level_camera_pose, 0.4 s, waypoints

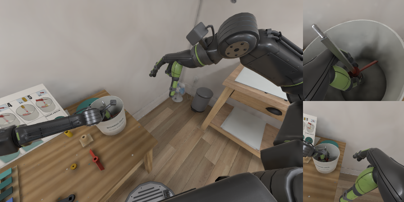R 37 227 311, -38 92 -10, -51 -12 85, 96, tips 15 -12 123, 24 105 124, 6 106 125, -10 40 66, -22 39 59. L -256 542 388, 23 96 18, 61 1 -79, 21, tips 15 -30 124, 23 -66 125, 7 -66 125, -10 -43 56, -22 -41 51. Base. Camera 622, 0 72 70, 100 0 0
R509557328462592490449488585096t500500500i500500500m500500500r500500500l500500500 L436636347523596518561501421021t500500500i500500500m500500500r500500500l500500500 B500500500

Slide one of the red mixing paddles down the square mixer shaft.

Ri499500500 L436639347523596518562500421007t501485495i500506498m499507497r500501500l501501501 B499500500
